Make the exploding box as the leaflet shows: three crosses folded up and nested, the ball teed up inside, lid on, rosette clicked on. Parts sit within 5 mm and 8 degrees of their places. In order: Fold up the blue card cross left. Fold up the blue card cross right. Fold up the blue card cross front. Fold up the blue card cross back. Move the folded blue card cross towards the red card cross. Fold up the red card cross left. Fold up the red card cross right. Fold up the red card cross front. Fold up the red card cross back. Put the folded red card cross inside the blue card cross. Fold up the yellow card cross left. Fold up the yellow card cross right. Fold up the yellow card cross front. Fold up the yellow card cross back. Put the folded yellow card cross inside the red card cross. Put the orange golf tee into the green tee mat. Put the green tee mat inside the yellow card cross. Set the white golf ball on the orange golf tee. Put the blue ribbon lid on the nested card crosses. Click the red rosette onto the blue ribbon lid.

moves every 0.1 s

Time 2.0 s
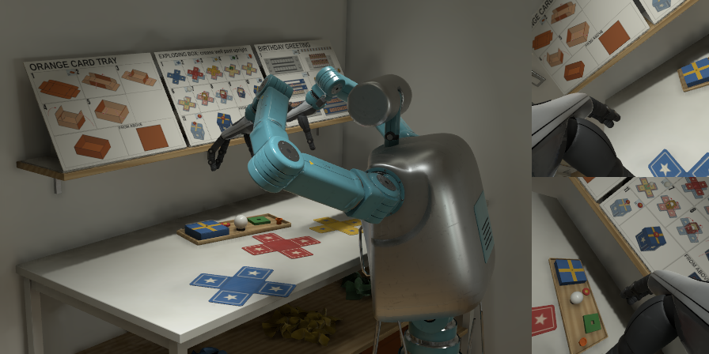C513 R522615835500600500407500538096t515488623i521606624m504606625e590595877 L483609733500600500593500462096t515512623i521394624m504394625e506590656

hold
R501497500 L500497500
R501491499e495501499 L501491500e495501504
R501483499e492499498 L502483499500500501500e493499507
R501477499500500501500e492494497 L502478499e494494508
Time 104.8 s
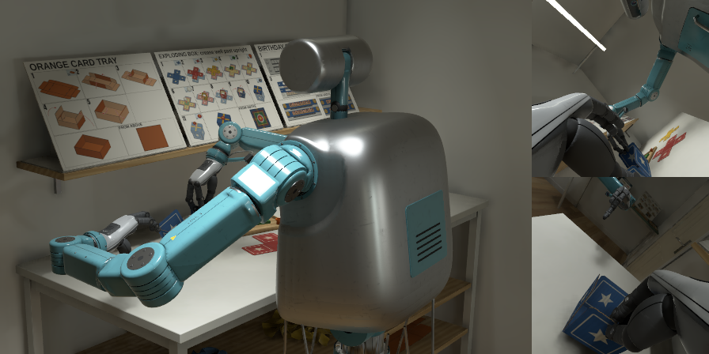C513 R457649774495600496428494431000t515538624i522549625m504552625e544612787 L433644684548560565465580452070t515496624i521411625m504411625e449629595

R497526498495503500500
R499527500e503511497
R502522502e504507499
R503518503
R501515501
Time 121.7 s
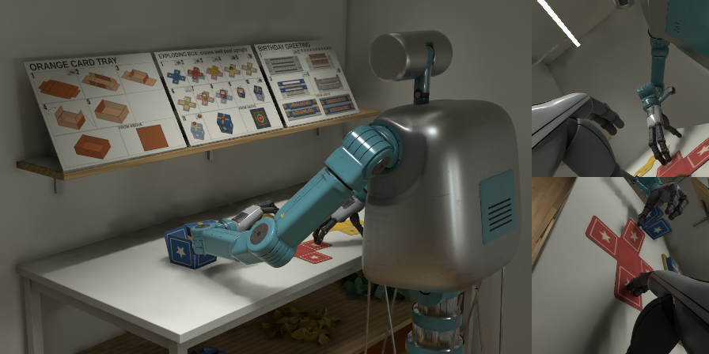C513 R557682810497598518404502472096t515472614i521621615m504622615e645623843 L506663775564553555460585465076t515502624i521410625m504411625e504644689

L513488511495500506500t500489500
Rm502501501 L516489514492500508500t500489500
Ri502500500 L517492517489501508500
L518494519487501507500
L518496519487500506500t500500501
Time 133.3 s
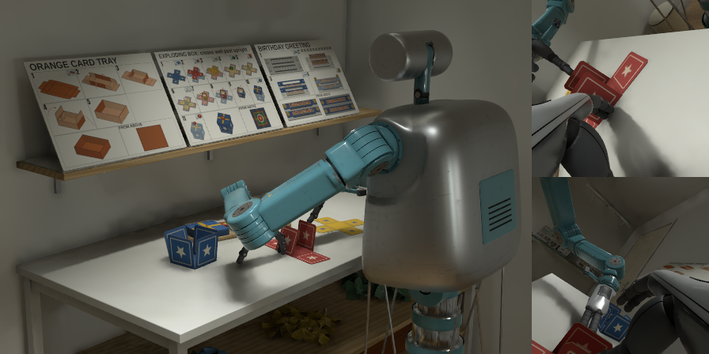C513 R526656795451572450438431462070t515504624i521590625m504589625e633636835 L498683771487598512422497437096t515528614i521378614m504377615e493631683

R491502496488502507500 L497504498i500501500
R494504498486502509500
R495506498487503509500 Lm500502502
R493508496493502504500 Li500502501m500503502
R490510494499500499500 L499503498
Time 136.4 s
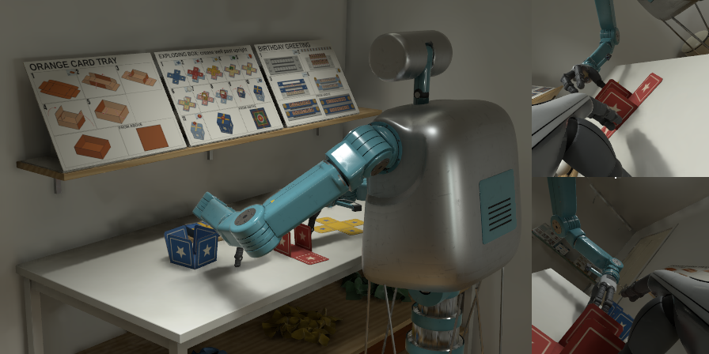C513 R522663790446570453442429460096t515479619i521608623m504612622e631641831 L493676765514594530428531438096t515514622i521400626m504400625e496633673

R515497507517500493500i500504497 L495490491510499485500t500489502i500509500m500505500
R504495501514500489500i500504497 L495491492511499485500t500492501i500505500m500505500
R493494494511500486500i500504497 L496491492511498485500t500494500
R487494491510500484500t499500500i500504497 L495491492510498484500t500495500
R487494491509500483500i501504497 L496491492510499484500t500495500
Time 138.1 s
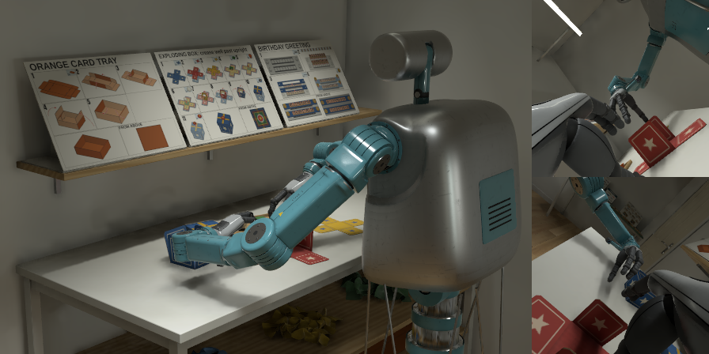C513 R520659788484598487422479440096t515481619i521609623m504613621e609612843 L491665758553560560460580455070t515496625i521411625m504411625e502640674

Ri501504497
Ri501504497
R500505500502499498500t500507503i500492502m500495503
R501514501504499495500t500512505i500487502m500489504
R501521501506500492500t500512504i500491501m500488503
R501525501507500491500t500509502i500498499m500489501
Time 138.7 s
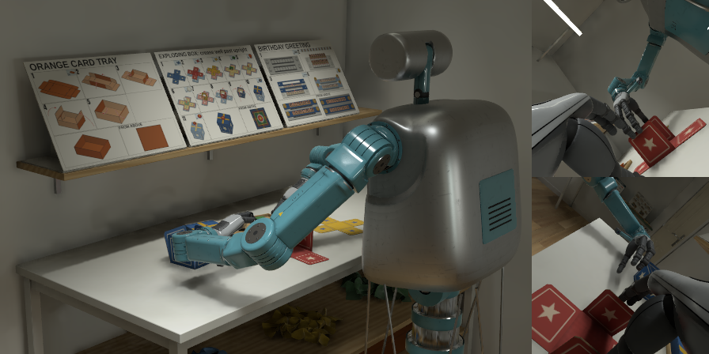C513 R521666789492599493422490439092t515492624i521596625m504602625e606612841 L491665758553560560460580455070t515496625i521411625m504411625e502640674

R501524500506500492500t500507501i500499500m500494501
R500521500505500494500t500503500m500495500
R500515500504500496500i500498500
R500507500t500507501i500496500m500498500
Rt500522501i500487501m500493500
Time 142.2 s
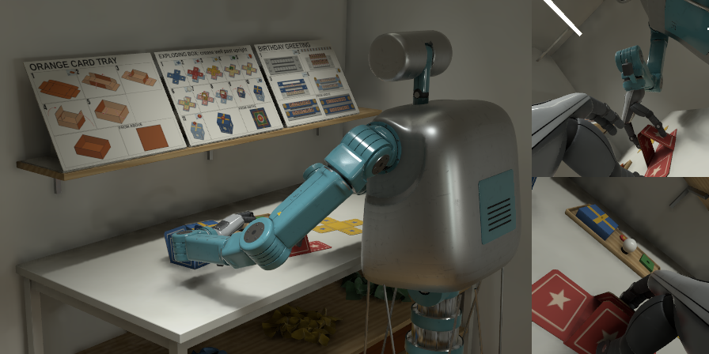C513 R521674789500600500455500589052t515517625i521584627m504584625e589635813 L491665758553561559460580455070t515496625i521411625m504411625e501640673

R502500500500498500500 L504500497500498500500 B502510490
R502500500500497500500 L505500497500497500500 B502511487
R502500500500497500500 L506501497500497500500 B501512486
R503500500500497500500 L507500497500497500500 B501513486
R503500500500497500500 L506500497500497500500 B502513486
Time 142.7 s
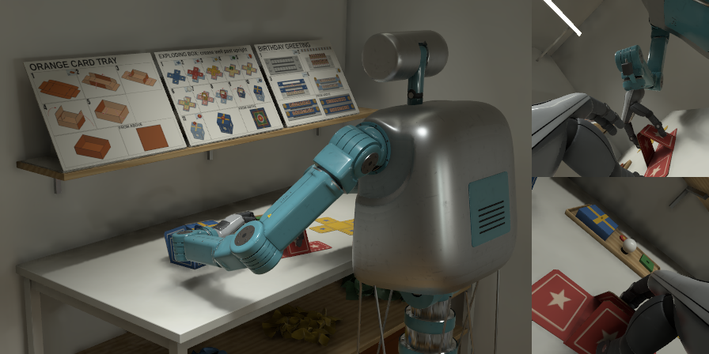C513 R521674789500600500455500589052t515517625i521584627m504584625e590634812 L491665758553561559460580455070t515496625i521411625m504411625e496640668

R502500500 L504500497500497500500 B502511488
R502500500500498500500 L504500498 B501508491
R502500500 B500505494
hold
L501500500
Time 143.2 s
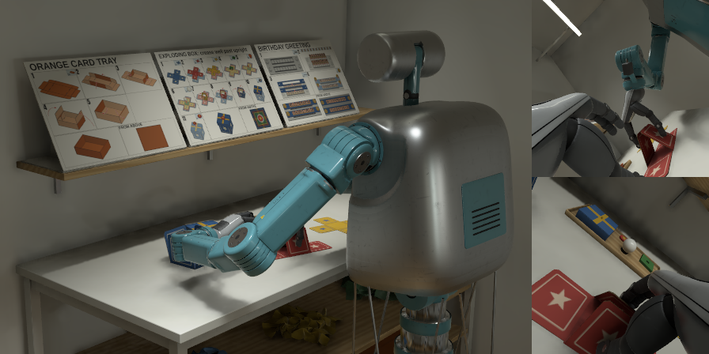C513 R521674789500600500455500589052t515517625i521584627m504584625e591634810 L491666758553561559459580455070t515496625i521411625m504411625e492640666

hold
hold
hold
R500489500501495499500t500493500i500505499m500504500 L500501502500501500500
R500478500501489499500t500485500i500510499m500510500 L501501504500502500500
R501472501501485499500t500480499i500514499m500515500 L502501506500503500500
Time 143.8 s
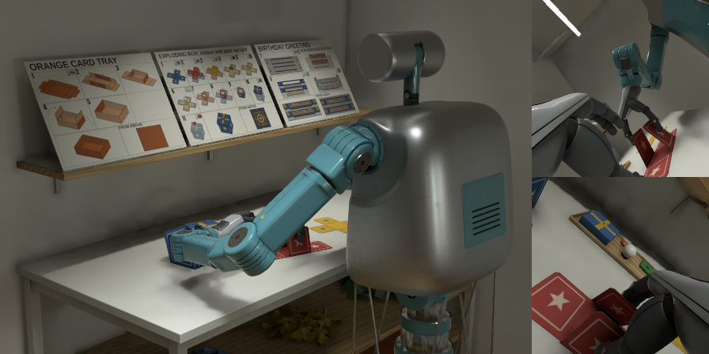C513 R521670789500600501448499585063t515510626i521589626m504588625e591632813 L491666759554560558459580456070t515496625i521411625m504411625e492641667

R503471501502483498500t500479498i500513499m500517500 L502501507500504500500
R509476503503482497500t500481496i500516496m500517498 L502502508500504500500
R516483506502482498500t500481493i500517493m500517495 L501502510500504499500
R524492510502482498500t500483492i500518490m500517491e527489526 L502502510500505499500
R529500512502482498500t502486492i500512492m500513492 L502502511500505500500
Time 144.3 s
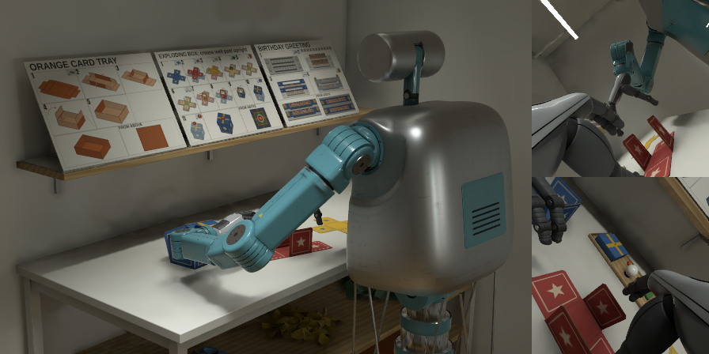C513 R528659792503600506423498564096t516479619i521614619m504615621e598625823 L492667763559560554456580459070t515496625i521411625m504411625e491641676

R531504513501482497500t500493495i500507495m500507495 L502502511500505500500
R533506514501482497500t499497497 L502502510501505500500
R533506514502482498500 L502502509501505500500
R533506513502482498500 L502502508500504500500
R532507513502482497500 L502502508500504500500
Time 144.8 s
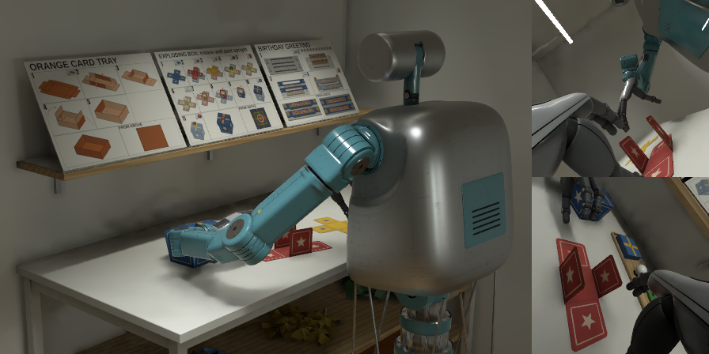C513 R546661799504599511406500534096t515472614i521621615m504622616e622621834 L494668768564559549453581464070t515496625i521411625m504411625e490641686

R529510512502482497500 L502502507500504500500
R523515509502482498500e538487506 L501501507500503500500
R518521507501483498500 L501501506500503500500
R510525504501483498500 L501502505
R504528502502485498500 L501501505500502500500
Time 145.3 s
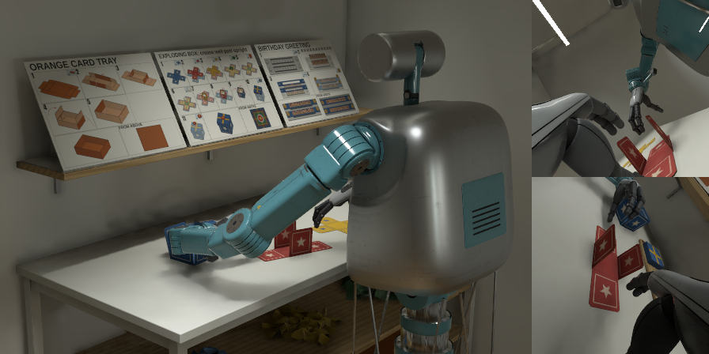C513 R557669803504599515400503504096t515472614i521621615m504622616e641616836 L495668771567559545451581467070t515496625i521411625m504411625e490640693

R501524501502488498500 L501501504500502500500
R500517500501492499500 L500501503
R500509499500496500500 L500500502500501500500
hold
hold
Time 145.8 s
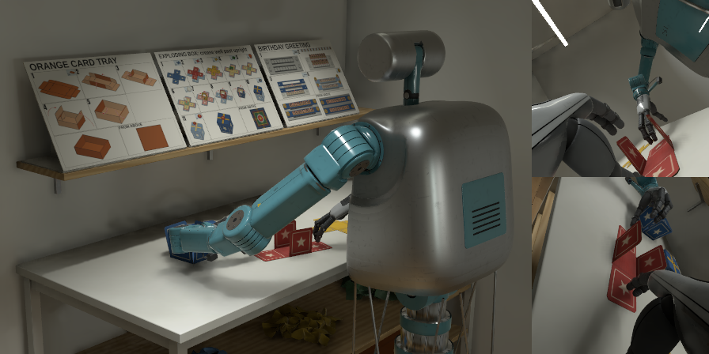C513 R557678803503598518401505488096t515472614i521621615m504622616e642618835 L495669773568559544450581469070t515496625i521411625m504411625e490639697

hold
hold
R500500501
R500499501
R500499501
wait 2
R502507499 L504506504500501500500
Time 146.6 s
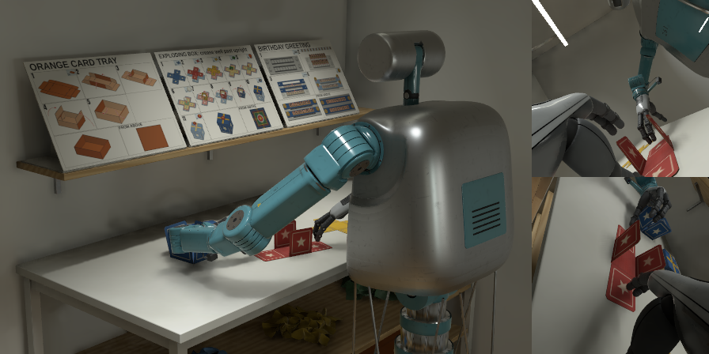C513 R557678804503598518401505488096t515472614i521621615m504622616e642618835 L495669773568559544450581469070t515496625i521411625m504411625e490639697

R503514497500501499500 L507511507500502500500
R502514498 L507510507
R500510499500501500500 L505507505
R501508500 L505504503499500500500
L506503504
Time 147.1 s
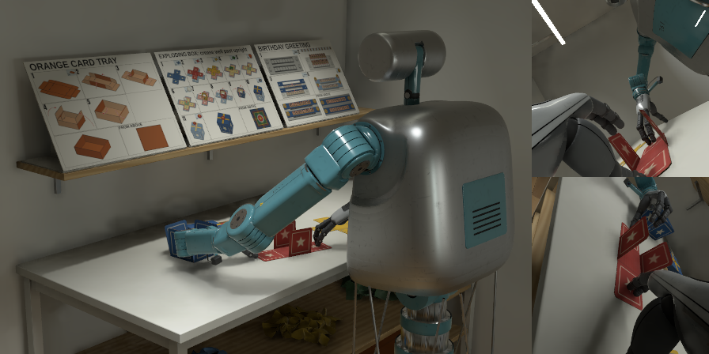C513 R558682803501598518401503489096t515472614i521622614m503622615e643620834 L499672776569559542450581469067t515493625i521411625m504411625e492639701

Ri501499500m501500501 L506502504t500503499
L506501504t500504499
L505498504501500498500
Rm502500501 L504494503502500497500t500502500
L503489502504500495500
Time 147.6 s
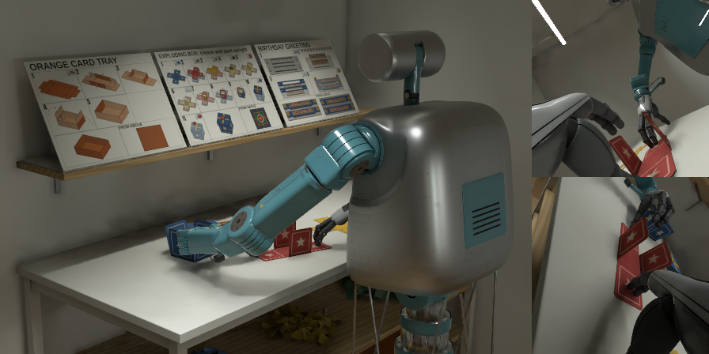C513 R558682803500598518401502489096t515472614i521622614m504622615e643620834 L500670777570558543451582470074t515500624i521411625m504411625e493640700

R501506500i501499501 L501486501505500493500
L502486501504501493500t500496501
Rm502500502 L504486503t500495501
L508486506500500500500t500493501e497500491
Ri501499501 L511487507498500503500t500491501
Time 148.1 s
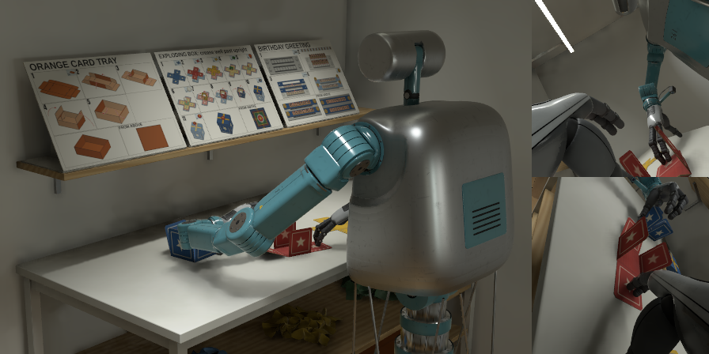C513 R558682803500598518401502489096t515472614i521621614m504622615e643620834 L501662777572554544454584472076t515502624i521411625m504411625e492641698

L514488509496500506500t500490501
L517489511494500509500t500489500
L520491514491501510500t500489500
L522493516488501509500
L522496516488500508500
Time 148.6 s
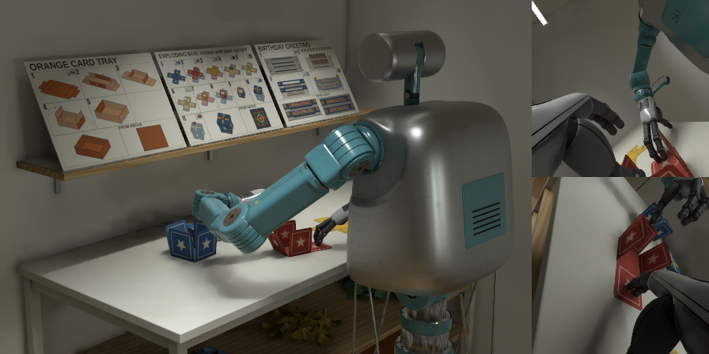C513 R558682803500598518401502490096t515472614i521621615m504622616e643621834 L509657783560573532439568459062t516488624i521411625m504411625e488637694

Rm503501501 L521498515488500508500t499501501
Ri501499500 L520500515489501507500t499505501
L519502515490501506500t500507501
L517504513491501503500t500509500
L514505511493500499500t499511500
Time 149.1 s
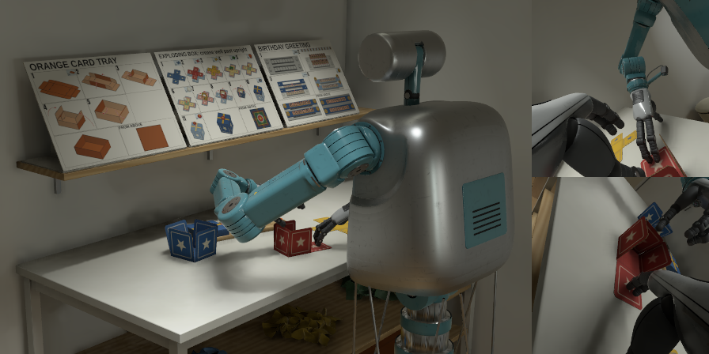C513 R558682803500598518401502490096t515472614i522621614m504622615e643621834 L519656790552584517432553449062t515488625i521411625m504411625e487633702

Rm502500501 L511506509497499495500t499512499
L508507507500498491500t500513499
L507507506503498488500t500514499e510511502
Ri500499501 L506509505506497486500t500514499e512515499
L505513504508496486500t500515499
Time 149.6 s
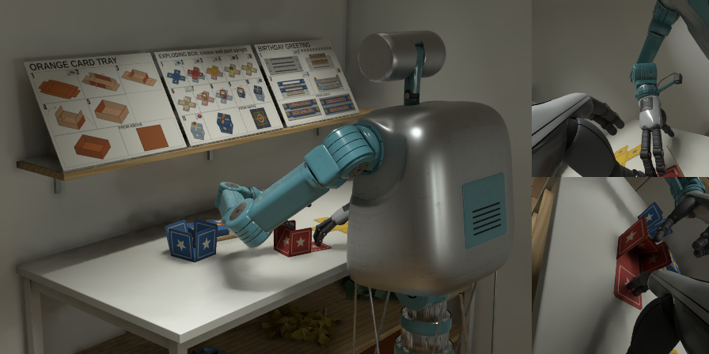C513 R558682803500598518401502490096t515472614i522621614m504622615e643621834 L524658794566571523445567450064t515490625i521411625m504411625e491637705

L504517503508496487500t500515499
Rm502499501 L503520502507497489500t500517498
L503518502506498491500t500504499
Ri500499500 L503519502503499495500t500499500
R501505500 L503518503t500496501
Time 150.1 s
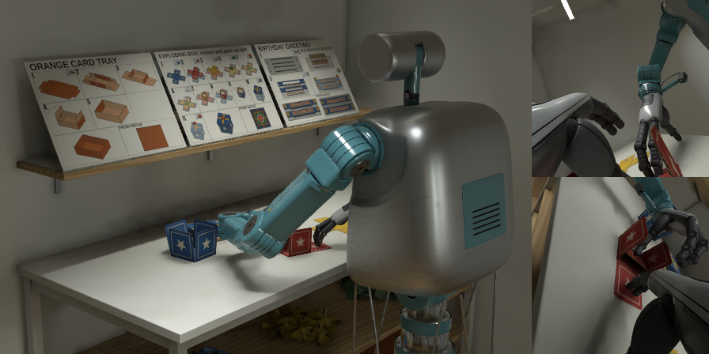C513 R558682803500598518401502490096t515472614i522622614m504623615e643621834 L527667795576557532459579455077t515503624i521411625m504411625e500645707

R501498500 L502511502t500495501
R501492500i499499501 Lt499496500
R500492500m501499501 Lt498498500
R500496500m499500500
Ri500501500m498500499
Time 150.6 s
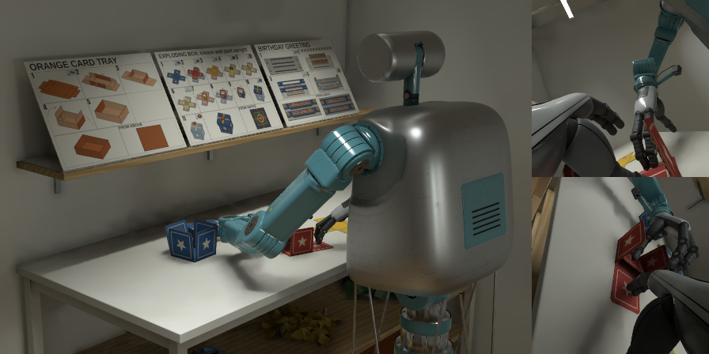C513 R558680803503598518401505489096t515472614i521621615m505622616e642619835 L527669795575558531458579455069t516495624i521411625m504411625e501645708

Lt498502500
hold
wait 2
R498497501497498505500t500505503i500492505m500495504 L494495497501500500500t498509499i500494500m500494500
R496493501495495509500t500511507i500486509m500489508 L488489494502501502500t498516499i500489500m500489500
R496492501494494511500t500511507i500486509m500488508 L487486491503501507500t500517498i500488500m500484500
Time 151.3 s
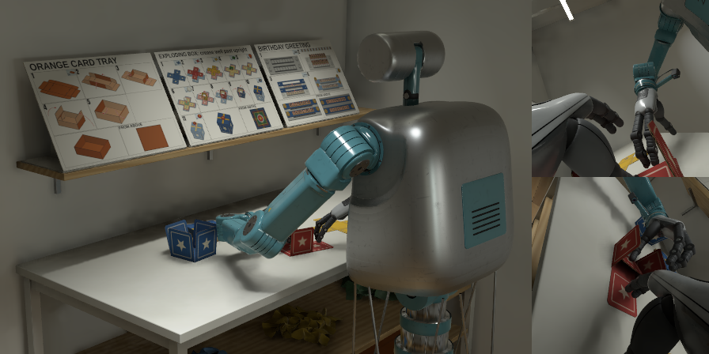C513 R557678803497599514401499486096t515477617i521615619m504617619e645618835 L524666794575558532457579456083t514503624i521405626m504405625e499644707

R496492501494494511500i500486506m500488506 L489489488503501513500t501515496i500484496m500483497
R497492501494494511500t500504502i500486503m500487503 L489494487503501516500t501514493i500484492m500483493
R497493501494494511500t500506503m500488502 L489497488503502517500t501514492i499488492m500485491e483489483
R497494501494495510500t500511503i500491500m500489500 L488497488501501518500t498511493i500488491m500489493e482487483
R496495502494495510500t500512502m500489500 L486496488500500518500t499506496e484487483
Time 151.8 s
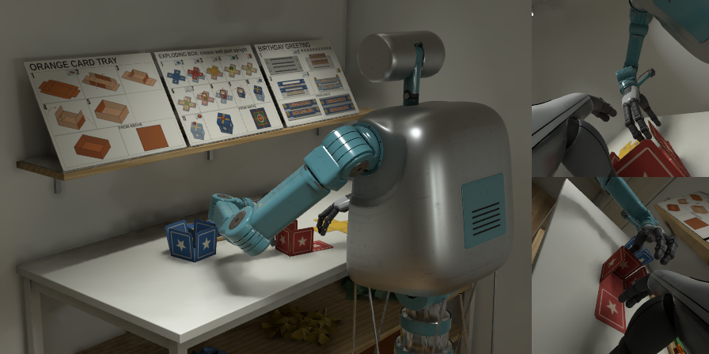C513 R554674803476597502406477477092t515489623i521595625m504597625e654614834 L517664788556576534435565461096t515526616i521384617m504381617e491640697

R496495502494494511500t500509501i500495500m500495500 L484496488499500513500t500502498i500495497e487488486
R497495502494494511500t500506500i500496500m500495500 L481496488497499509500
R497495502494494511500t500506500 L474495485496499509500
R497496502494494511500t500506500m500498500 L468493481495499511500
R497496503494495511500i500497500m500498500 L464493479494499514500
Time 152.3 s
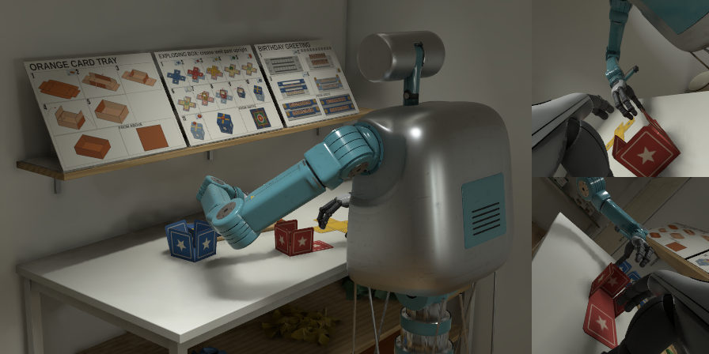C513 R552671803457589488416455470073t515502624i521589625m504590625e655609835 L504661780537588530423547457096t515527614i521379614m504378616e484632690

R497497503493495511500i501500500m499500500 L465496480494498515500
R497498503493494511500m500501500 L472506483494498515500
R497498503494494510500m500501500 L480516487494498515500
R497498502494494510500i500501500 L489526493493498516500
R497499502494494511500 L497531497493498516500
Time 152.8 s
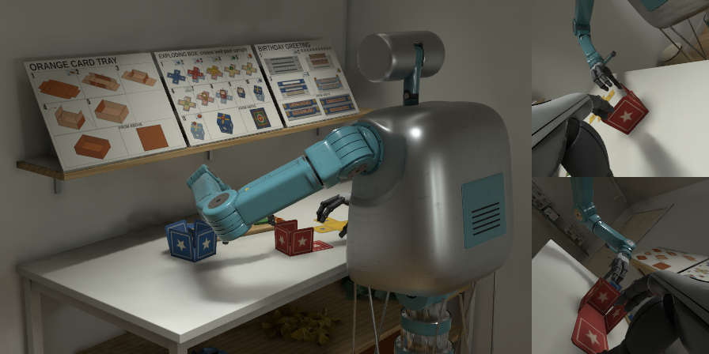C513 R550669804442577473430436468071t515504624i521589625m504590625e649605838 L490667772509597521415518450096t515527614i521379614m504378616e479626684

R497500503494494511500 L504531501494499514500
R497501503494494510500 L508527503495499513500e501502505
R497501504494495510500 L510519505496499510500e501501505
R497501504495495510500 L508512505498499507500
R498501502497497507500 L505506503
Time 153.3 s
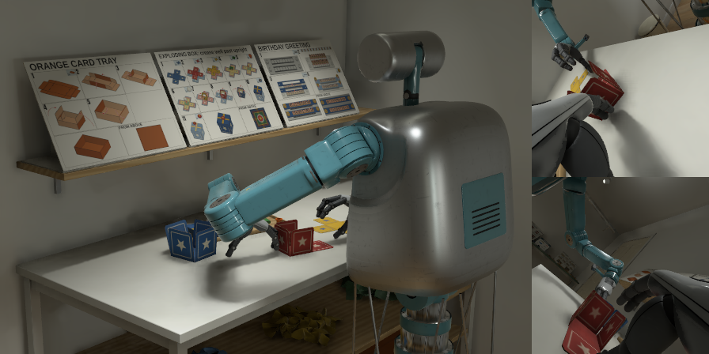C513 R548669806432561459448420469071t515504624i521589625m504590625e642611838 L492680773487598512415496448096t515527614i521379614m504378616e480628687

hold
R500500500500500500500 L501500500500500500500
hold
hold
R496506498 L502503501
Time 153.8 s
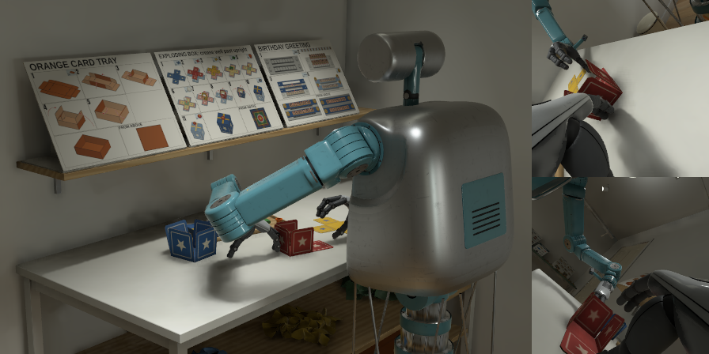C513 R548669806431559458450419470071t515504624i521589625m504590625e641611838 L493680773487598512415495448096t515527614i521379614m504378616e481628687

R493511496 L504507503
R493511495 L504508503
R494507496 L502507502
R494503497 L501505500
R494502497
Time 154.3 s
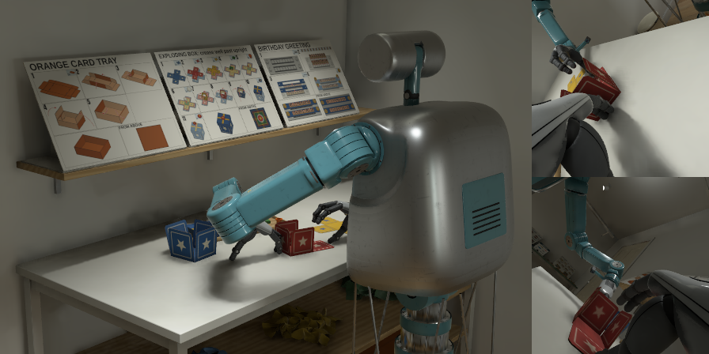C513 R544672804431559458450419470069t515506624i521589625m504590625e638615837 L494682774487598513415496448096t515527614i521379614m504379615e481629688

R494502497
R494501496t500497500
R494501497t500496500
R495500497 Lm500499501
R498497499499500501500t500496500
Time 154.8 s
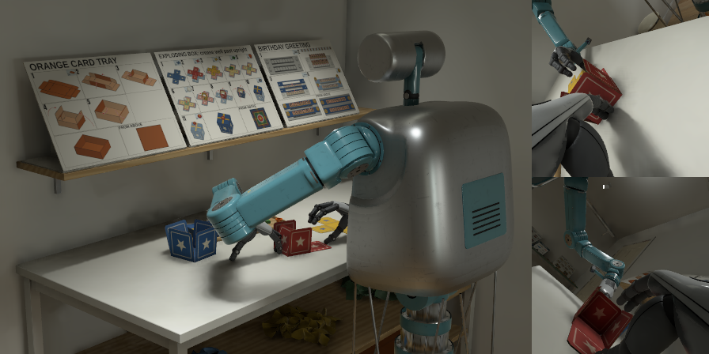C513 R542672803431559458450419470069t515506624i521589625m504590625e636616837 L494682774488598513415497447096t515527614i521379614m504379615e481630688

R499493500499500502500
R500489500497500505500 Lm500499501
R501486501496500507500t500501500 Li501500501
R499485500497500505500t500502500
R496484498t500503500 Li501500500m500499500
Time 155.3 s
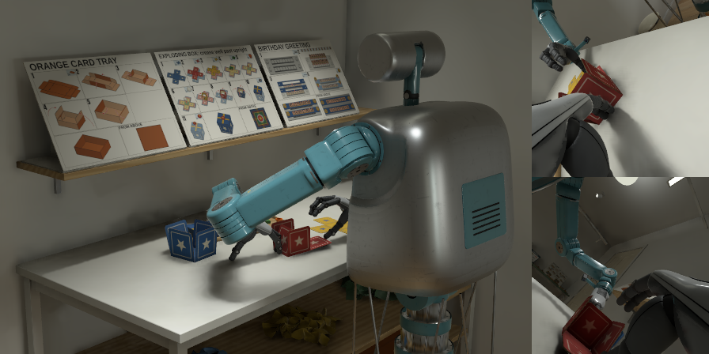C513 R541666802427552456456414473073t515501624i521589625m504590625e637615837 L494682774488598514415497448096t514528614i521379615m504378616e481630688

R491483495501500498500
R487483492503500494500t501504500
R483485490506500490500t501504500
R482488489507500488500t501504500
R481490488508500487500t500503501
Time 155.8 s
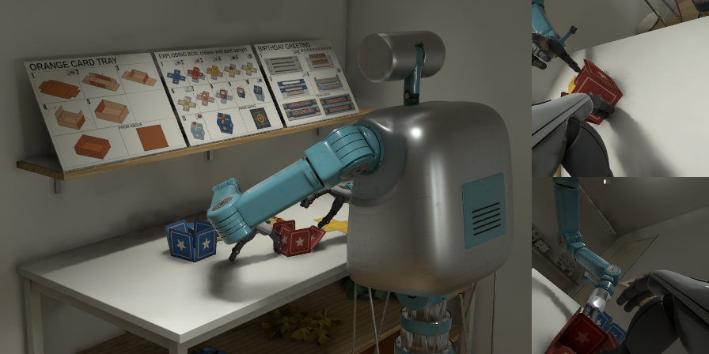C513 R535658799435564460445424467070t515504624i521589625m504590625e636608840 L494682774488598513415497447096t514528614i521379614m504378615e481630688

R480493487508500487500
R480496487507500488500
R483499489506500490500 L500504499
R496501498502500498500t501498500
R510503507497500505500t501497500
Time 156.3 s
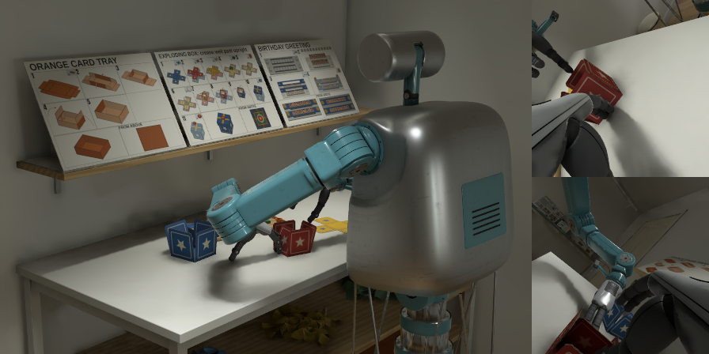C513 R527656794448579468432439459067t515508625i521589625m504590625e628600841 L494683774488598513415497447096t514528614i521378614m504377615e481630688

R518504512494500508500t501496500 L501503500
R519504513494500510500 Lm500501501
R521506514492500513500
R524510516490500515500e518518495
R525516516491500514500
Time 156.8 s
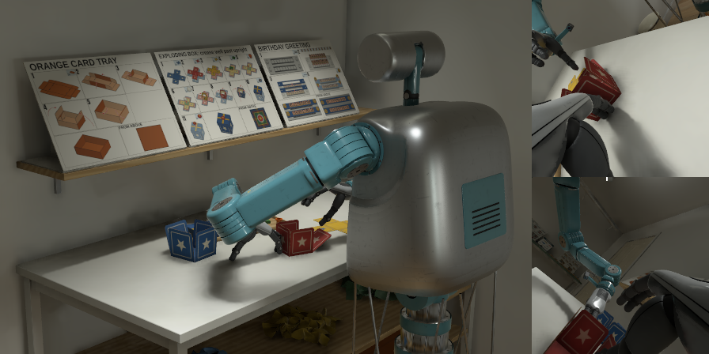C513 R538658800433562459447422468070t515504625i521589625m504590625e639607839 L494682774488598513415497447096t514527614i522378614m504377615e481630688

R521518513493500511500
R512512507496500506500 Lm500501501
Li500501500
hold
Lm500502501
hold
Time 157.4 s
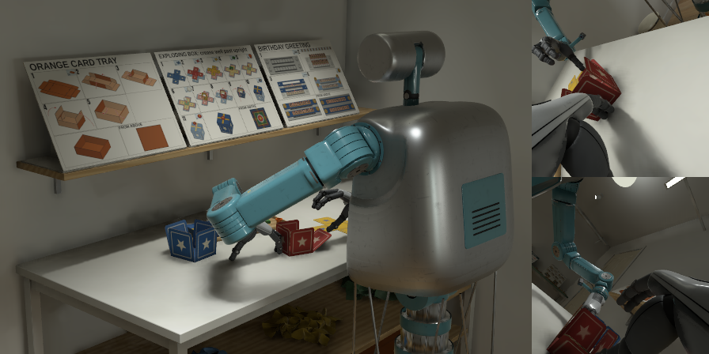C513 R544662804427552456456414473070t515504625i521589625m504590625e641612838 L494682774488598513415497448096t514527614i521379614m504378615e481630688

hold
R499499497501504499500 L499504502498503501500
R498499493501506499500 L498504504498506501500i499500501m501502501
R498500494500504499500 L498504503
R496500496 L499504502499502502500
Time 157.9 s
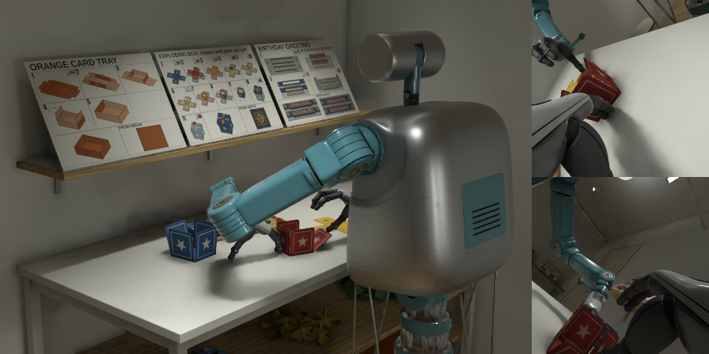C513 R543662802425553460453415475070t515504625i521589625m504590625e643613837 L494682776489598514412497452096t514528614i521378614m505379615e482630690

R495499497
R492497496501500499500 Lm500500501
R486492493504500494500t500500499 Li500501500
R481487491505500489500 Lm499500501
R480487491504500487500t499500499
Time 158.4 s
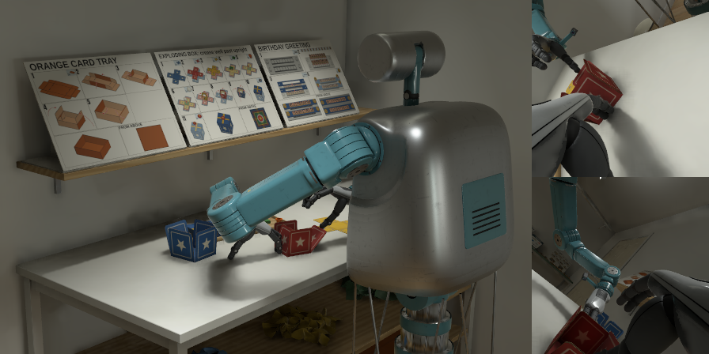C513 R536658798432563463444422471071t516504624i521589625m504590625e640611838 L494682776489598514412497453096t514528614i521379614m505379615e482630690

R480490492502500487500t499500500
R480493492500500489500
R481495492498500491500 Li501500500m499499501
R482497493496500495500 L499504499
R483500494494500499500 L498504498
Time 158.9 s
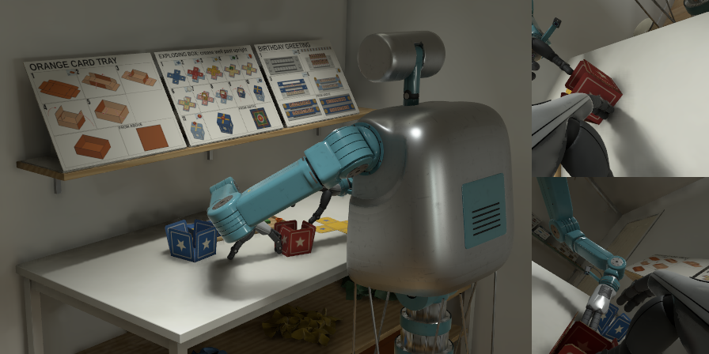C513 R527655794443573462432432472069t514505624i521589625m504590625e630605840 L494682776489598514412497453096t514528614i521379614m504378615e482629690

R487501496491501505500 L497504498
R490502498489502510500t501499500e494521494
R493504500489503512500 L498503499m499502501
R494506500490503511500 Lm499503501
R493508498494502505500
